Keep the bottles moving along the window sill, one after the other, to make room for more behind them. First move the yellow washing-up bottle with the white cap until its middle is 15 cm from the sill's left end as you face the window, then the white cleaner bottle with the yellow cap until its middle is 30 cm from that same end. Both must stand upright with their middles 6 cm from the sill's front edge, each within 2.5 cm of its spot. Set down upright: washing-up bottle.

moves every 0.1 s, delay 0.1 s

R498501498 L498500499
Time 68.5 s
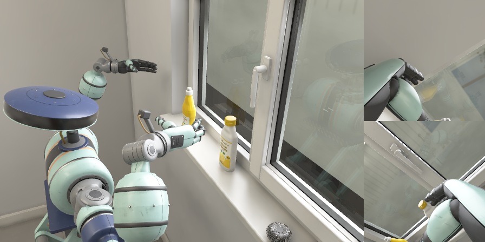C528 R497608459490516598599513508096t515488623i521606624m504606625r487607622e473661356 L457620611576503435435493424096t515512623i521394624m504394625r487393622e368693618

L503500494499502498500t500497501i500503501m500504500r500504500
L512502487499504496500t500493501i500507501m500507500r500507500
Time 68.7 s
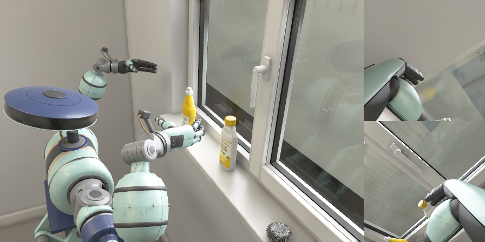C528 R497608459490517598599513508096t515488623i521606624m504606625r487607622e472661356 L457620610576502435435493424096t515512623i521394624m504394625r487393622e368693617

L523505478498507494500t500490501i500510501m500510500r500510500
L532506471496510491500t500489500i500510500m500511500r500511500
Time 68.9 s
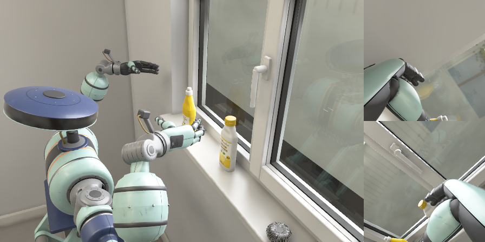C528 R497608458490517598599513508096t515488623i521606624m504606625r487607622e472661356 L461621607573499432432494427093t515507624i521400626m504399625r488398622e369694617

L534506470498511492500t500495501i500502500m500501500r500506500
L532506475502510496500t500480501i500511501m500506500r500505500
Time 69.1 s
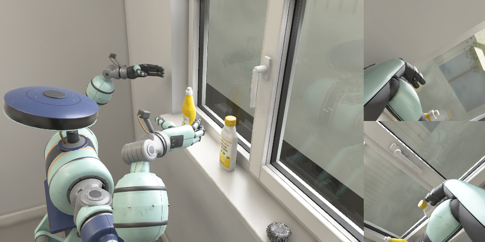C528 R497608458490516598599513507096t515488623i521606624m504606625r487607622e472661356 L469622600567492426426497433079t515500624i521406625m504406625r488405622e371695617

L526503482507507502500t500498500i500502500m500502500r500501500
R498500498 L520501488512504508500t500500499i500503500m500505500r500502500
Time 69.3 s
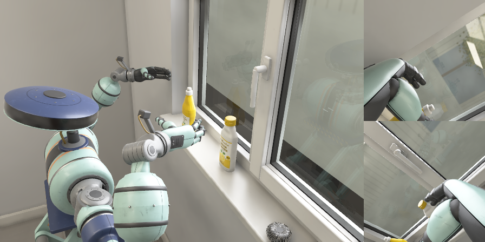C528 R497608459490516598599513507096t515488623i521606624m504606625r487607622e472661356 L476624595561494421421500439069t515492626i521410626m504406625r488407622e375694618

L515500492515502510500t500495499i500504500m500504500
L514500494515501511500t501477498i500513500m500508500
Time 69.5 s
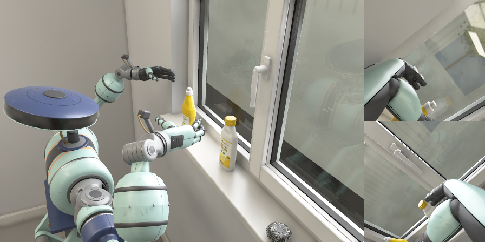C528 R497608459490516598599513507096t515488623i521606624m504606625r487607622e473661356 L481624592559506420419501441071t515495625i521410626m504409625r488408622e377687620

L516500494515501511500t500498500i500501500m500502500r500501500
L517500493516501511500t500510500i500494499m500498500
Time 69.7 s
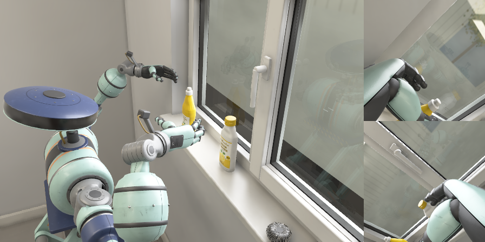C528 R497608458491516598599513507096t515488623i521606624m504606625r487607622e473661356 L484625591557520420419501442050t516481624i521418626m504413625r488408622e381681622

L516500493516502511500
L514498494515502511500
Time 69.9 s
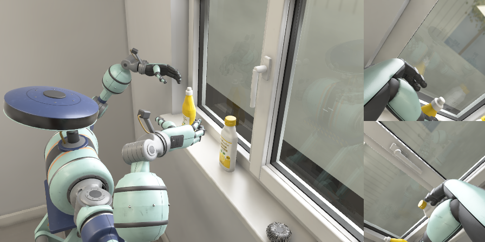C528 R497608459491517598599513507096t515488623i521606624m504606625r487607622e473661357 L488626590554534423418500443064t515491625i521412626m504411625r488409622e389677623

L513497494516502510500
L512497495516502510500
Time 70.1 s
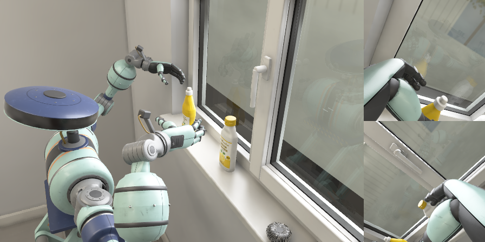C528 R497608459490517598599513507096t515488623i521606624m504606625r487607622e473661357 L492626589549547427417500444071t515496625i521410625m504410625r488409622e397672622

L511497495516501510500t500501500
L511497496516501510500
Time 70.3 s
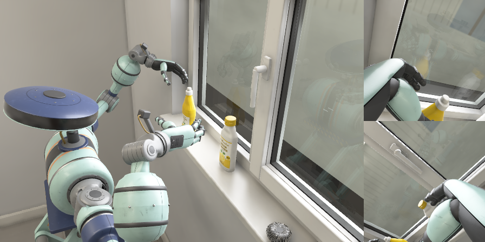C528 R497608459490516598599513507096t515488623i521606624m504606625r487607622e473661357 L494626588544559432416500445071t515496625i521410625m504410625r488409622e404667621

L510497496515501509500
L509497496514501509500
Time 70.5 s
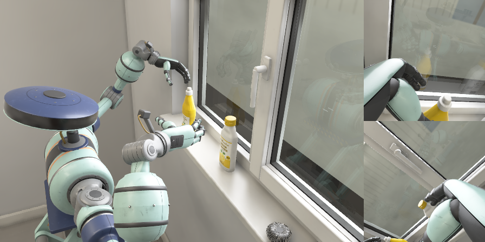C528 R497608459490516598599513507096t515488623i521606624m504606625r487607622e473661357 L497626588538570440416500446072t515497625i521410625m504410625r488409622e410662619

L507497497513501507500
L504497498509501505500
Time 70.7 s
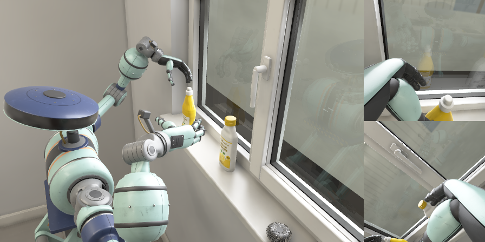C528 R497608459490516598599513508096t515488623i521606624m504606625r487607622e473661356 L499626587533578447415500447072t515497625i521410625m504410625r488409622e415657617

L501498499505500503500
L499499499502500501500
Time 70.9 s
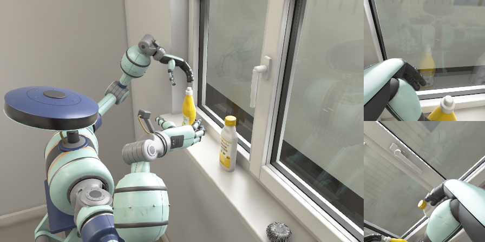C528 R497608458490516598599513508096t515488623i521606624m504606625r487607622e473661356 L500626587530582452415500448072t515497625i521410625m504410625r488409622e417653616

hold
hold
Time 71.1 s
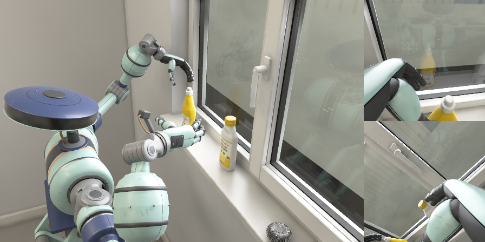C528 R497608459490516598599513508096t515488623i521606624m504606625r487607622e473661356 L500626587529583453415500447072t515497625i521410625m504410625r488409622e418653615

hold
hold
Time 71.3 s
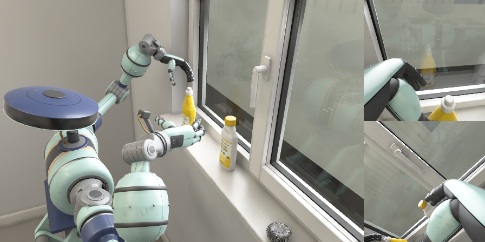C528 R497608459490516598599513508096t515488623i521606624m504606625r487607622e473661356 L500626587529583453415500447072t515497625i521410625m504410625r488409622e418653615

hold
L497499498
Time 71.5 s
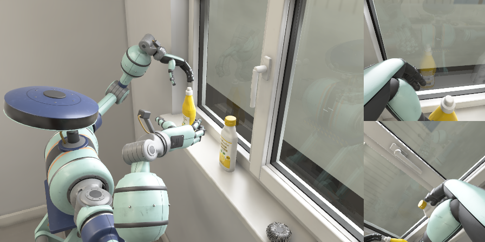C528 R497608459490516598599513508096t515488623i521606624m504606625r487607622e473661356 L500626587529583453415500447072t515497625i521410625m504410625r488409622e418653615

hold
hold
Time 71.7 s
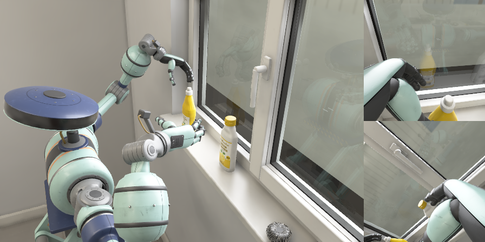C528 R497608459490516598599513508096t515488623i521606624m504606625r487607622e473661356 L500626587530583453415500447072t515497625i521410625m504410625r488409622e418653615

hold
L502508494
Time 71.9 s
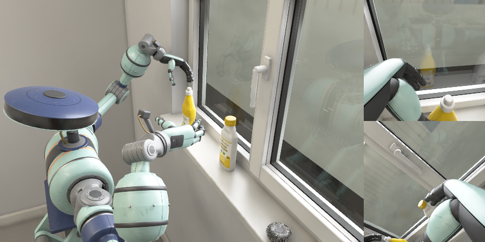C528 R497608459490516598599513508096t515488623i521606624m504606625r487607622e473661356 L499626587530583453415500447072t515497625i521410625m504410625r488409622e418653615

L507519488
L511530483
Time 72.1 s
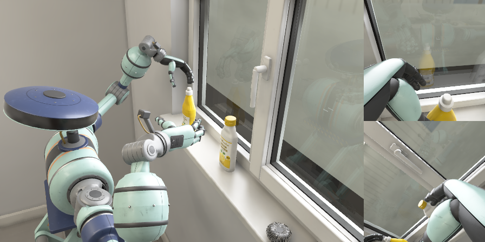C528 R497608459490516598599513508096t515488623i521606624m504606625r487607622e473661356 L501629586529583453415500447072t515497625i521410625m504410625r488409622e418654616

L512538480i500503500m500502500r500502500
L510541482t500496500i500505500m500505500r500505500
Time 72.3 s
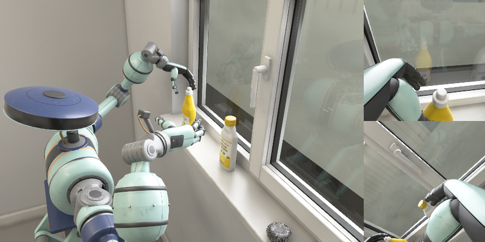C528 R497608459490516598599513508096t515488623i521606624m504606625r487607622e473661356 L504636582530583453415500447072t515497625i521410625m504410625r488409622e419657616

L506539487
L502531492
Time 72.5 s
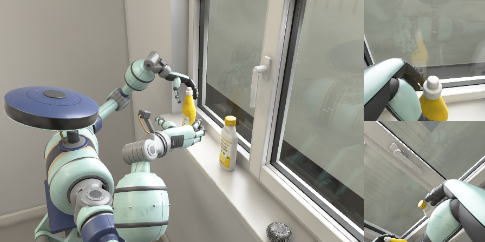C528 R497608459490516598599513508096t515488623i521606624m504606625r487607622e473661357 L506645578530583453415500447067t515495625i521413625m504413625r488412622e419663616

L500522495t500499500i500502500
L499511498t500493500i500505500m500502500e502506499
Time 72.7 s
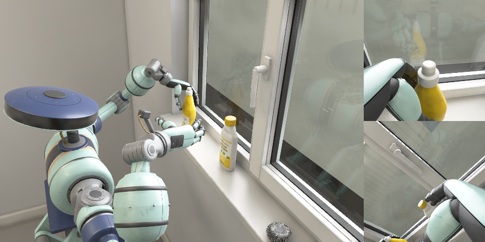C528 R497608459490517598599513508096t515488623i521606624m504606625r487607622e473661357 L507651577530583453415500447064t515493625i521414625m504415625r488414622e417667617

Lt500499500i500500501m499500500
Lt500496500i500502500m500501500
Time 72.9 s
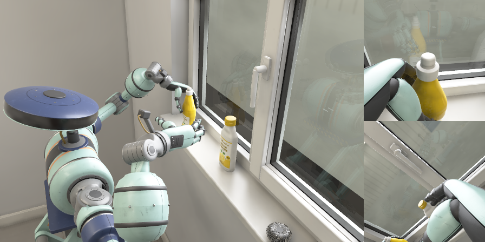C528 R497608459490516598599513508096t515488623i521606624m504606625r487607622e473661357 L507653577530583453415500447059t515490625i521417625m504415625r488414622e416669617

Lt500500499i500502500m500502500r500502500
Lt500496500i500507500m500505500r500505500
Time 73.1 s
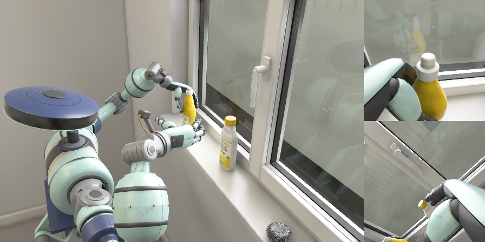C528 R497608459490516598599513508096t515488623i521606624m504606625r487607622e473661356 L507653577530583453415500447059t515490625i521417626m504416625r488414622e416668617

Lt500494500i500509500m500508500r500508500
Lt500491500i500510500m500510500r500510500
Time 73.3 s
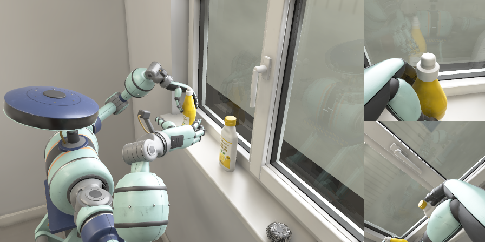C528 R497608459490516598599513508096t515488623i521606624m504606625r487607622e473661356 L507653577530583453415500447053t515488624i521421626m504419625r488417622e416668617

Lt500489500i500501500m500511500r500511500
Lt500497500i500502500m500500499r500507500
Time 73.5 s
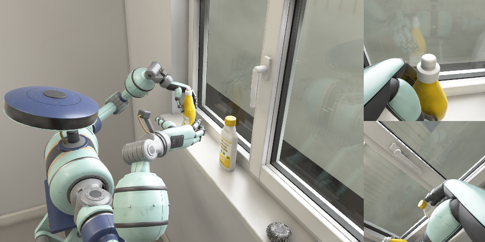C528 R497608459490516598599513508096t515488623i521606624m504606625r487607622e473661356 L507653577530583453415500447046t515485625i521425626m504423626r488423622e416668617

Lt501488498i500507499m500501499r500501500
Lt501479496i500513498m501504498r500503499
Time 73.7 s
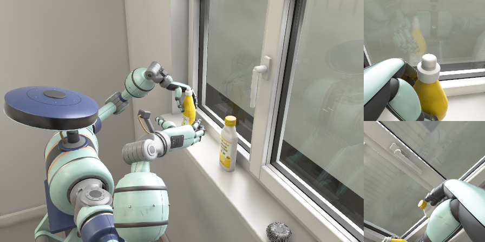C528 R497608459490517598599513508096t515488623i521606624m504606625r487607622e473661356 L507653577530583453415500447047t516485625i521424626m504423626r487425622e416668617

L499498499t500477495i500513497m501506498
L499493499t500475494i499515496m500509498
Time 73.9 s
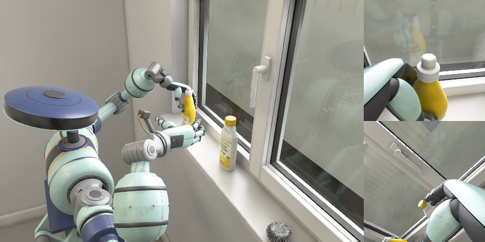C528 R497608459490516598599513508096t515488623i521606624m504606625r487607622e473661356 L507653577530583453415500447045t516484625i521425626m504423625r487425622e416668617

L499486499i499515497
L498482499
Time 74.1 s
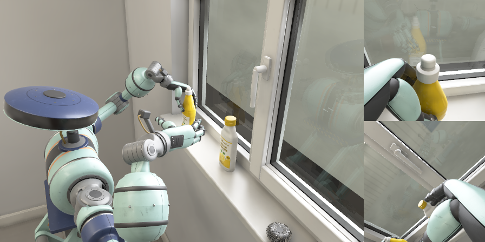C528 R497608459490517598599513508096t515488623i521606624m504606625r487607622e473661356 L507652577529583453415500447044t515484624i521426625m504424625r487425622e416668617

L497484499
L497488500
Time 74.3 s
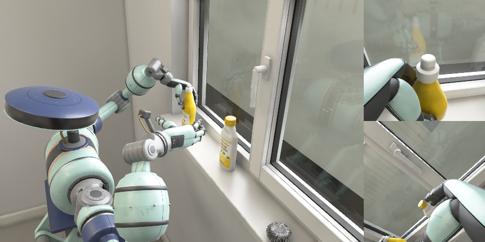C528 R497608459490517598599513508096t515488623i521606624m504606625r487607622e473661356 L507649577529583453415500447044t515484624i521426626m503424625r487425622e418666617

hold
hold
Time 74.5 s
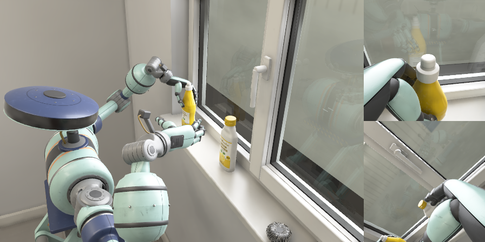C528 R497608459490516598599513508096t515488623i521606624m504606625r487607622e473661356 L507647577530583453415500447044t515484624i521426626m503424625r487425622e418665617

hold
L495498507
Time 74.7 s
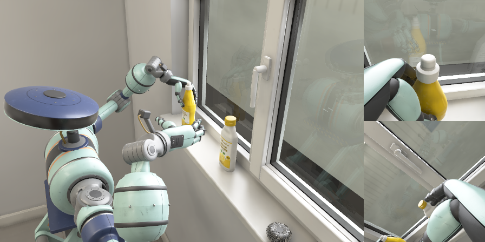C528 R497608459490517598599513508096t515488623i521606624m504606625r487607622e473661356 L507647577530583453415500447044t515484624i521426626m503424625r487425622e418665617

L490498516
L486497526
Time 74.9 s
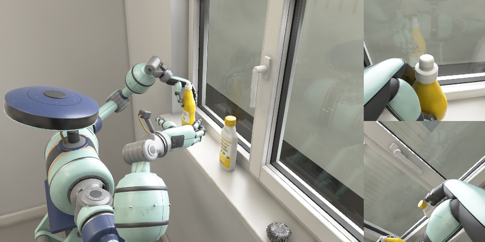C528 R497608458490516598599513508096t515488623i521606624m504606625r487607622e473661356 L506647579529583453415500447044t515484624i521426626m503424625r487425622e417665617

L484498532
L486500529
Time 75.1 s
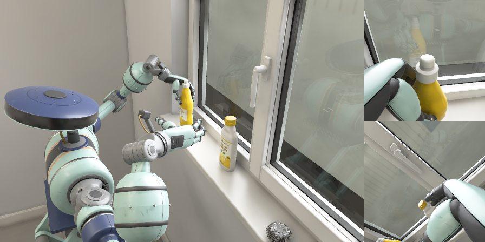C528 R497608459490516598599513508096t515488623i521606624m504606625r487607622e473661356 L503647586530583453415500447044t515484624i521426626m503424625r487425622e414666618

L489502521
L493505511
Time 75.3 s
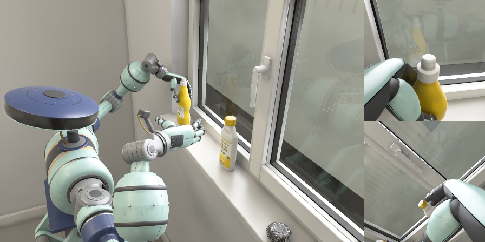C528 R497607459490517598599513508096t515488623i521606624m504606625r487607622e473661356 L501648592530583453415500447044t515484624i521426626m503424625r487425622e409667620

L495508505
L497509501
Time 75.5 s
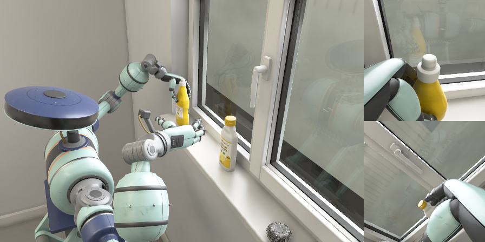C528 R497608459490517598599513508096t515488623i521606624m504606625r487607622e473661356 L500650594529583453415500447044t515484624i521426626m503424625r487425622e407668620

L497509500
L498505499
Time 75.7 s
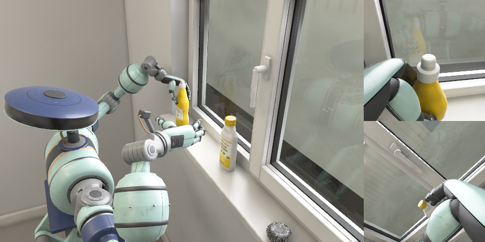C528 R497608459490517598599513508096t515488623i521606624m504606625r487607622e473661356 L500653594529583453415500447044t515484624i521426626m503424625r487425622e405669621

hold
hold
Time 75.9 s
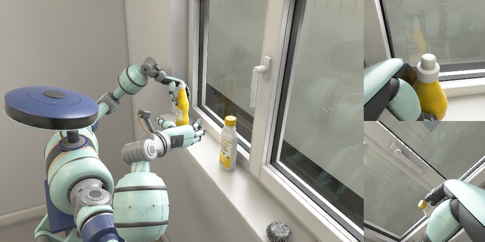C528 R497608459490516598599513508096t515488623i521606624m504606625r487607622e473661356 L500653594530583453415501447044t515484624i521426626m503424625r487425622e404670621

hold
L498499500
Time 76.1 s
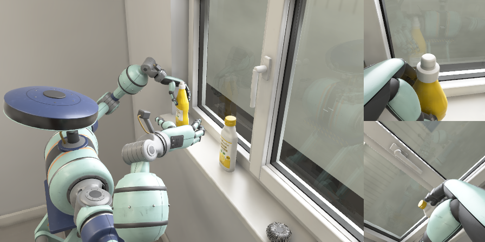C528 R497608458490516598599513508096t515488623i521606624m504606625r487607622e473661356 L500653594530583453415501447044t515484624i521426626m503424625r487425621e404670621

hold
hold
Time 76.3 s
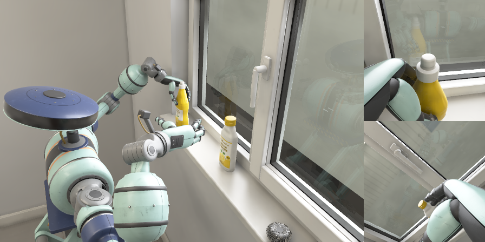C528 R497608459490516598599513508096t515488623i521606624m504606625r487607622e473661356 L499653594530583453415500447044t515484624i521426626m504424625r487425621e404670621

hold
L499500499t501479496i500513497m501506499
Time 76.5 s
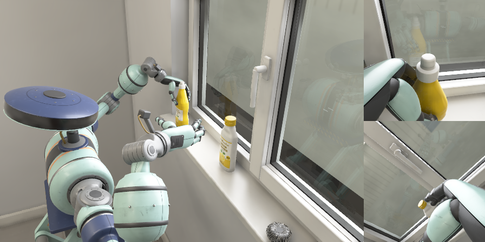C528 R497608459490516598599513508096t515488623i521606624m504606625r487607622e473661356 L499653594530583453415500447044t515484624i521426626m503424625r487425621e404670621

Lt500491499i500505499m500503500r500501500
Lt499500500i500499500m499500500r500499500
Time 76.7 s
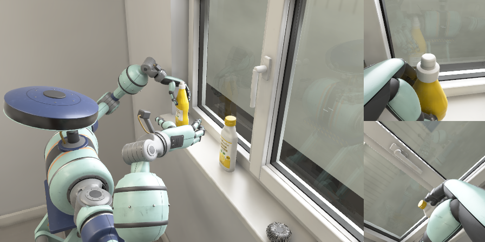C528 R497608458490516598599513508096t515488623i521606624m504606625r487607622e473661356 L500653594530583453415501447044t516484624i521426626m504424625r487425621e404670621

Lt499500500m500499500
Lt500500499i500499500
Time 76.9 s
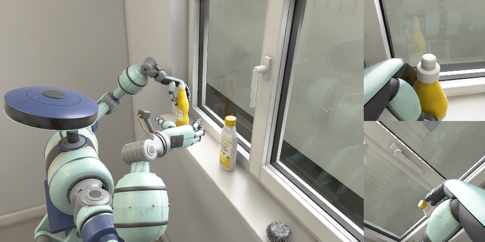C528 R497608458490516598599513508096t515488623i521606624m504606625r487607622e473661356 L500653594530583453415500447047t516486625i521425626m503424625r487425621e404670621

Lt500500499i500499500m500498500r500498500
Lt500501500i500497500m500497500r500497500
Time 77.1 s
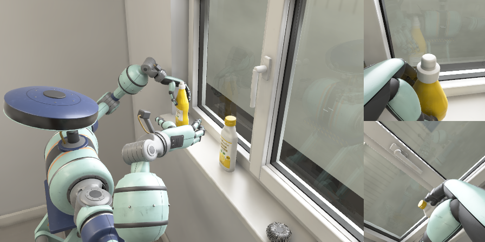C528 R497608458490516598599513508096t515488623i521606624m504606625r487607622e473661356 L500653594530583453415500447048t516487624i521424626m504423625r487424621e404670621

Lt500505500i500493500m500494500r500493500
Lm500496500
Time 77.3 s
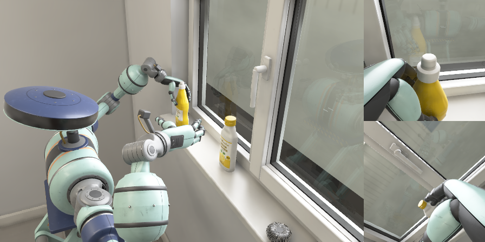C528 R497608459490516598599513508096t515488623i521606624m504606625r487607622e473661356 L500653594530583453415500447051t516488624i521423626m503421625r487422621e404670621

Lt500501500
hold
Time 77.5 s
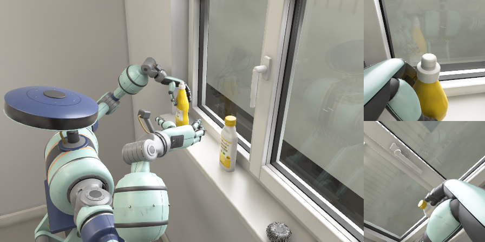C528 R497608459490516598599513508096t515488623i521606624m504606625r487607622e473661356 L500653594530583453415500447058t516491624i521418626m504418625r487418622e404670621

L498490500t500502501i500496500m500496500r500496500
L498479500t499506500i500493500m500493500r500493500
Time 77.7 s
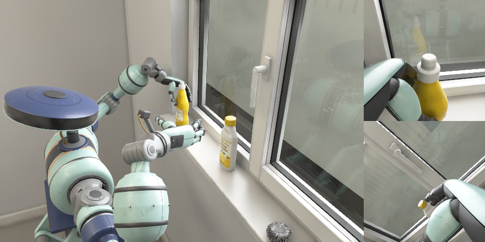C528 R497608459490516598599513508096t515488623i521606624m504606625r487607622e473661356 L500653594529583453415500447057t516490624i521417626m504418625r487417621e404670621

L499465499t499506500i500493500m500493500r500492500
L500453498t500504500
